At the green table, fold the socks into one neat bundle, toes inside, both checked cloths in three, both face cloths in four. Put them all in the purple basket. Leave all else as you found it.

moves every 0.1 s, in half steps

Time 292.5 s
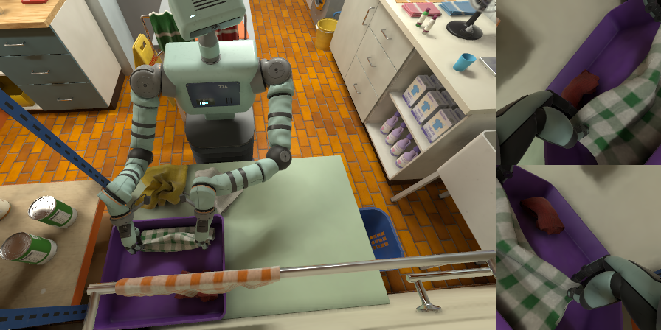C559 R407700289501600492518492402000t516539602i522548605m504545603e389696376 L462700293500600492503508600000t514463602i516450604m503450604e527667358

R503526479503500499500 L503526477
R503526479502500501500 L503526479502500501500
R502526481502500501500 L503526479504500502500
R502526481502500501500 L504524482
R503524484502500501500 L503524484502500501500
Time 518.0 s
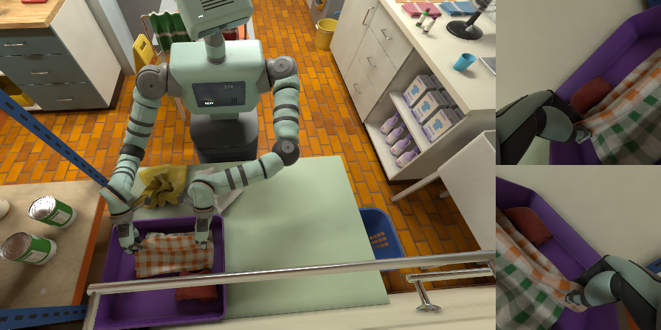C559 R409696288508599485508484402000t513533606i519544606m505543606e382692378 L461696292495599484493515599000t513468606i518456606m505456606e530650353

R499516517510500502500 L500518515509500500500
R500518515510500502500 L500516515509500500500
R500518515510500502500 L500516515511500500500
R501514513510500502500 L500514515511500500500
R500506509 L500508509
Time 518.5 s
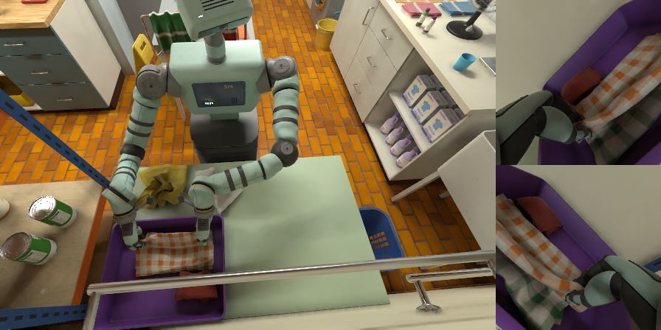C559 R408702292506600494508494400000t513533606i519544606m505543606e382693379 L460701296495600494493506600000t513468606i518456606m505456606e529652353

Le496494498
hold
L501498503
hold
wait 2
R501500503502500501500t502526488i497484492m499492495 Lt502474489i498517493m499508496
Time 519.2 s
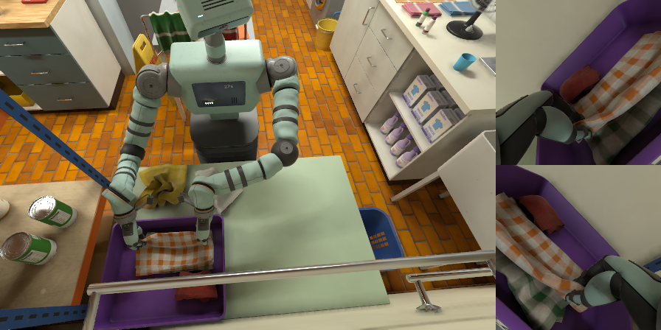C559 R408702292506600495508495400000t513533606i519544606m505543606e382692379 L460702296495600494493505600000t513468606i518456606m505456606e529652353

Rt501509496i499497498m498501498 L501498503503500499500t500491496i500502499m499499499
Rt500502499i499500499m499501499 Lt499497498i500500499
R501496503502500501500t500495499i499506499m499507499 Lt499503498i500491500m499494499
Rt500498499i499502499m500503500 L501498503502500501500t499500499i499497499m499498500
Rt500493499i499507499m499508500 Lt499505499i499492498m499493500
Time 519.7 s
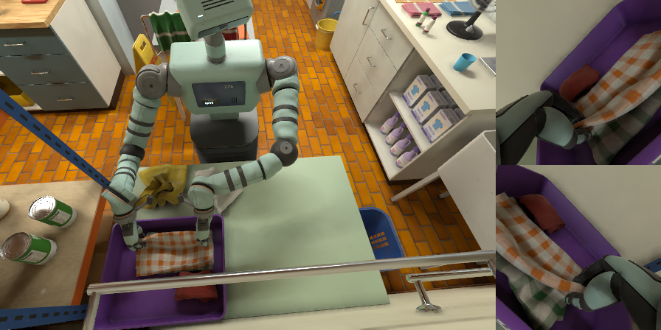C559 R408702293505600497508496400004t513531605i518548605m504548605e382692379 L460702296495600496493504600006t513469604i518451606m503452605e529651353

R501498503503500499500t500497500i499503500m500502500 Lt500503500i500498499m500497500
Rt500493500i500507500m500507500 Lt500508500i500493500m500493500
Rt500497500i500503500m500503500 L502498501502500501500t500504500i500497501m500497500
R500498500t500492500i500508500m500508500 L502496501t500508500i500493500m500493500
R500498500502500501500t500497500i500502500m500502500 Lt500503500i500498500m500497500
